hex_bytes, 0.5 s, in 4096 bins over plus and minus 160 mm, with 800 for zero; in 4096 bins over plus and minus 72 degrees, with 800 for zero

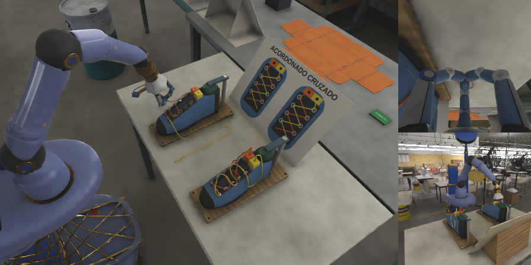R -141 812 800, 25 96 14, 1 -14 99, 0, tips 0 -9 132, 8 5 133, -5 3 131. Base. Camera 856, 0 79 61, 100 0 0

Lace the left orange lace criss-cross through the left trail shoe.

A4E6B2884800800800FFF800800800800800800800800800800800800
